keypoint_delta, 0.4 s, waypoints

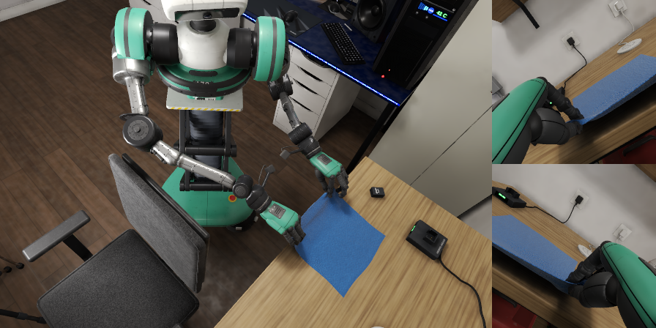R 225 855 355, 44 86 -24, 70 -50 -51, 0, tips 10 46 123, 20 51 126, 3 60 126, -12 60 121, -28 64 109. L 358 857 502, 31 83 -46, -57 55 61, 9, tips 13 -42 124, 21 -51 126, 4 -82 125, -12 -59 121, -27 -80 109. Camera 1758, 7 82 57, 100 -9 0

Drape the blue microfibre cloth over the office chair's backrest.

R489488497502501508502501507t507518493i500485494m501493498r500500500l500501500 L502486500490497490479508499t504480492i499515494m500500500r500500500l500501500
